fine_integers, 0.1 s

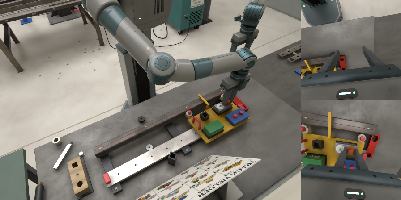R 581 160 106, 0 0 -100, 3 100 0, 31. L 424 361 179, 0 0 -100, 5 100 0, 90. Base. Camera 926 -448 835, -58 30 -76, 51 86 -5
58051,16027,10603,527,31409,29,3075,42353,36105,17868,747,31380,-35,8975,0,0,0

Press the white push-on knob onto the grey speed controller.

58089,15932,11890,530,31408,26,3075,42350,36087,17865,749,31383,-13,8975,-7,-6,-4
